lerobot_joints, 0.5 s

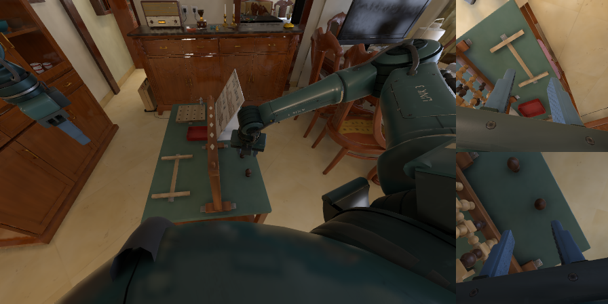R joints 104 51 -125 119 -113 70 -70, 432 -259 213, 25 -19 -95, -58 -81 1, 50. L joints 85 38 -66 83 -94 103 -18, 539 207 382, 6 -11 -99, 88 48 0, 44. Torso joints 486. Base. Head -24 48. Camera 101 -32 652, 61 -27 -74, -40 -91 0
{"right_j1.pos": 103.8, "right_j2.pos": 51.1, "right_j3.pos": -124.9, "right_j4.pos": 119.4, "right_j5.pos": -113.4, "right_j6.pos": 70.4, "right_j7.pos": -70.4, "right_grip.pos": 45, "left_j1.pos": 85.1, "left_j2.pos": 38.2, "left_j3.pos": -66.0, "left_j4.pos": 82.6, "left_j5.pos": -94.4, "left_j6.pos": 103.4, "left_j7.pos": -18.3, "left_grip.pos": 40, "t1.pos": 485.5, "forward.pos": 0.0, "left.pos": 0.0, "turn_left.pos": 0.0, "pan.pos": -23.8, "tilt.pos": 47.9}

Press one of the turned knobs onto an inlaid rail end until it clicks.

{"right_j1.pos": 85.6, "right_j2.pos": 45.2, "right_j3.pos": -126.2, "right_j4.pos": 106.8, "right_j5.pos": -131.3, "right_j6.pos": 66.5, "right_j7.pos": -53.1, "right_grip.pos": 45, "left_j1.pos": 85.2, "left_j2.pos": 38.2, "left_j3.pos": -65.9, "left_j4.pos": 82.6, "left_j5.pos": -94.3, "left_j6.pos": 103.5, "left_j7.pos": -18.4, "left_grip.pos": 40, "t1.pos": 484.5, "forward.pos": 0.0, "left.pos": 0.2, "turn_left.pos": 0.0, "pan.pos": -23.7, "tilt.pos": 47.9}
